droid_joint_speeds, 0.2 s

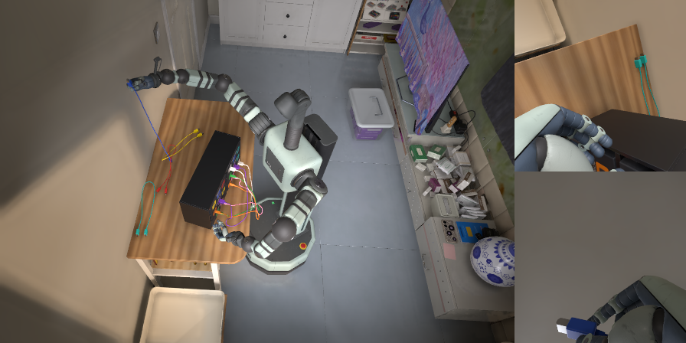R joints 149 79 56 80 7 -17 44, 565 -470 647, 51 66 55, 86 -45 -25, 3, tips 12 27 105, 13 49 106, 6 37 55, -8 36 48. L joints 121 25 2 115 -49 -1 59, 467 61 187, 3 -100 8, -50 5 87, 24, tips 12 -21 104, 18 -58 106, 3 -57 105, -10 -58 102. Torso joints 713. Base. Camera 724 689 1658, -32 -45 -83, -85 52 5

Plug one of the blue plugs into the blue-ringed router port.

[0.11, -0.15, 0.03, -0.15, 0.16, -0.02, 0.02, 1.00, 0.000, 0.000, 0.000, 0.000, 0.000, 0.000, 0.000, 0.000, 0.000, 0.000, 0.000, 0.000, 0.00, 0.00, 0.00, 0.00, 0.00, 0.00, 0.00, 0.71, 0.000, 0.000, 0.000, 0.000, 0.000, 0.000, 0.000, 0.000, 0.000, 0.000, 0.000, 0.000, 0.000, 0.000, 0.000, 0.00]
